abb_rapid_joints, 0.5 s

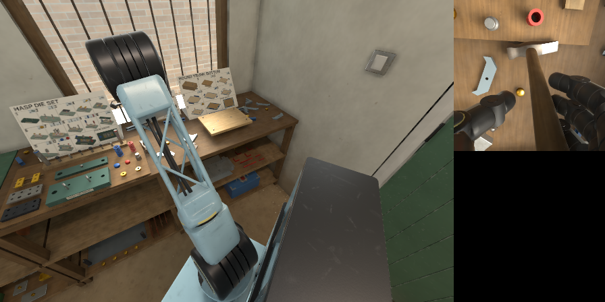R joints 20 31 -9 79 1 64 3, 744 -349 180, 5 -10 -99, 85 -51 10, 41, tips 0 -30 176, 30 32 177, 0 34 176, -30 21 177. Torso joints 313. Base. Head -61 42. Camera -20 130 691, 36 -65 -67, -88 -48 0
MoveAbsJ [19.9,31.5,-8.9,79.3,1.1,64.1,3.4], vmax, fine, tool0;
g_MoveTo 41.2;
Set_thumb [0.0,-30.1,175.5];
Set_index [30.3,32.1,176.9];
Set_middle [0.0,34.5,176.5];
Set_ring [-30.3,21.1,177.2];
Set_torso [313.1];
Set_base [0.0,0.0,0.0];
Set_head [-61.3,42.3];

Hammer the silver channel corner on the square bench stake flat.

MoveAbsJ [19.8,31.5,-8.9,79.4,1.1,64.0,3.4], vmax, fine, tool0;
g_MoveTo 64.5;
Set_thumb [0.0,-43.9,175.9];
Set_index [30.3,40.9,177.8];
Set_middle [0.0,46.3,177.8];
Set_ring [-30.3,43.7,178.1];
Set_base [0.1,0.0,0.0];
